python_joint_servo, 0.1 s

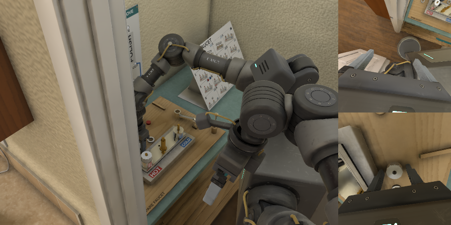R joints 96 22 -126 88 -56 6 93, 557 -225 30, 0 0 -100, 90 -45 0, 60. L joints 14 143 68 131 -70 78 160, 196 244 554, 21 2 -98, -36 -93 -10, 110. Torso joints 755. Base. Camera 217 658 1129, 16 -70 -69, -98 -21 0
right.servo_j([1.674, 0.390, -2.196, 1.543, -0.986, 0.109, 1.617])
right.gripper.move(0.060)
left.servo_j([0.246, 2.501, 1.178, 2.280, -1.227, 1.355, 2.800])
left.gripper.move(0.110)
torso.move(0.755)
base.move(0.000, 0.000, 0.000)

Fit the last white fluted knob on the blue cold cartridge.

right.servo_j([1.673, 0.391, -2.195, 1.543, -0.985, 0.108, 1.617])
right.gripper.move(0.031)
